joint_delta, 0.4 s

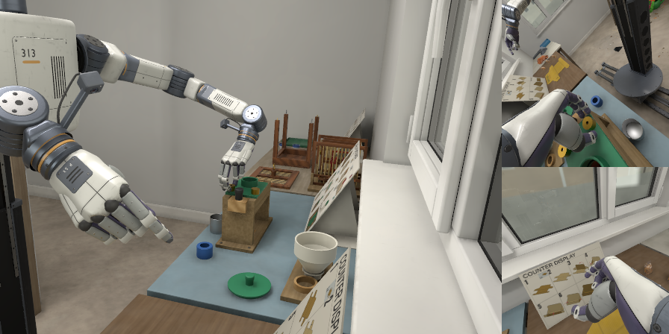R joints 75 79 -87 124 31 -51 128, 567 -312 355, 50 50 -71, 71 -71 0, 40, tips 15 9 124, 15 85 125, 6 44 74, -10 40 66, -22 39 59. L joints 57 67 -75 84 118 -76 -98, 457 365 184, 0 0 -100, 25 97 0, 34, tips 17 -22 124, 24 -71 126, 5 -71 125, -10 -42 58, -22 -41 53. Torso joints 807. Base. Camera 818 -763 585, -25 93 -28, 96 27 5

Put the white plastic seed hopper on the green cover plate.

R500500500500500500500499t500500500i500500500m500500500r500500500l500500500 L500500500500500500500499t499500500i500499500m500499500r500502506l500501504 B500500500
